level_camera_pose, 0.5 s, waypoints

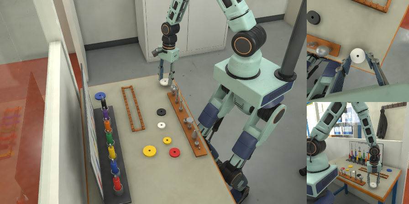R 28 902 1183, -10 99 -10, -75 -1 66, 52. Base. Camera 946, -3 67 74, 100 4 0
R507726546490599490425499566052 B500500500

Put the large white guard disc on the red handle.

R501706526490599490425499566050
